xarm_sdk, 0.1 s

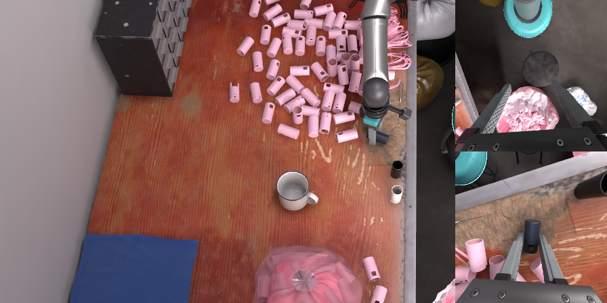R 305 -464 14, 3 6 -100, 93 -36 0, 28. L 339 -8 231, 0 0 -100, 0 100 0, 80. Camera 1262 -553 1720, -45 -17 -88, -13 98 -12
right.set_servo_cartesian([305.2, -464.3, 14.3, 179.9, -3.8, 68.8])
right.set_gripper_position(300)
left.set_servo_cartesian([339.1, -8.3, 231.3, -180.0, 0.0, 180.0])
left.set_gripper_position(850)

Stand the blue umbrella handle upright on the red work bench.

right.set_servo_cartesian([305.8, -463.5, 21.3, 179.7, -3.8, 69.6])
right.set_gripper_position(240)
